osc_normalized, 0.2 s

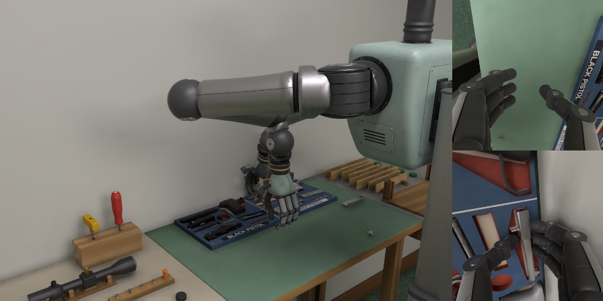R 665 -52 40, 29 -1 -96, 96 -5 29, 21, tips 0 -23 145, 23 14 146, 0 15 146, -23 13 147. L 317 175 135, 0 0 -100, 100 0 0, 34, tips 0 27 145, 23 -25 147, 0 -24 147, -23 -25 147. Base. Camera -528 1012 739, 75 -58 -32, -61 -79 0

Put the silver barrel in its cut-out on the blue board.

[-0.002, -0.001, 0.016, 0.000, 0.000, 0.000, 0.58, 0.000, 0.000, 0.000, 0.000, 0.000, 0.000, 0.000, 0.000, 0.000, 0.000, 0.000, 0.000, 0.000, 0.000, 0.000, 0.000, 0.000, 0.000, 0.46, 0.000, 0.000, 0.000, 0.000, 0.000, 0.000, 0.000, 0.000, 0.000, 0.000, 0.000, 0.000, 0.000, 0.000, 0.000]
